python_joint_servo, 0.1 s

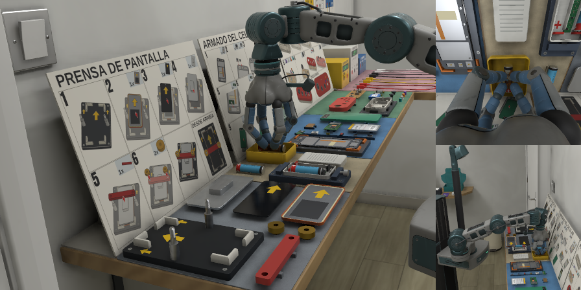R joints 70 -91 61 29 -52 90 5, 566 83 44, 0 0 -100, 37 93 0, 17, tips 0 -18 156, 18 0 156, 0 18 157, -17 0 157. Torso joints 516. Camera -220 836 379, 76 -58 -30, -62 -78 -8
arm.servo_j([1.219, -1.593, 1.070, 0.502, -0.904, 1.571, 0.084])
arm.gripper.move(0.017)
arm.move_thumb(0.000, -0.018, 0.156)
arm.move_index(0.018, 0.000, 0.156)
arm.move_middle(0.000, 0.018, 0.157)
arm.move_ring(-0.017, 0.000, 0.157)
torso.move(0.516)

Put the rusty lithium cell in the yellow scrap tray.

arm.servo_j([1.244, -1.616, 1.120, 0.451, -0.914, 1.571, 0.093])
arm.gripper.move(0.002)
arm.move_thumb(0.000, -0.001, 0.146)
arm.move_index(-0.009, 0.000, 0.138)
arm.move_middle(0.000, -0.010, 0.139)
arm.move_ring(0.012, 0.000, 0.138)
